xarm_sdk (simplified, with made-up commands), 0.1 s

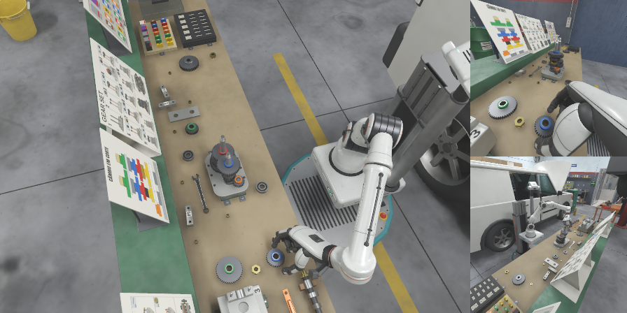R 540 368 878, 47 2 -88, 5 -100 0, 44, tips 22 22 177, 22 111 178, 9 62 105, -14 57 94, -30 55 85. Base. Camera 790 641 2060, -15 -50 -85, -96 28 1
arm.set_servo_cartesian([539.8, 367.9, 877.6, 179.8, -27.9, 2.7])
arm.set_gripper_position(272)
arm.move_thumb(21.5, 21.8, 176.8)
arm.move_index(21.7, 111.2, 178.0)
arm.move_middle(8.6, 62.1, 105.2)
arm.move_ring(-14.3, 56.8, 93.8)
arm.move_little(-29.9, 55.5, 84.6)
base.move(0.0, 0.0, 0.0)

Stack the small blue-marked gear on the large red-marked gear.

arm.set_servo_cartesian([544.0, 356.4, 853.6, 180.3, -27.9, 2.4])
arm.set_gripper_position(279)
arm.move_thumb(21.5, 20.5, 176.8)
arm.move_index(21.7, 112.1, 177.9)
arm.move_middle(8.7, 62.1, 105.5)
arm.move_ring(-14.3, 56.9, 94.0)
arm.move_little(-30.1, 55.9, 84.9)
base.move(0.0, 0.1, 0.0)
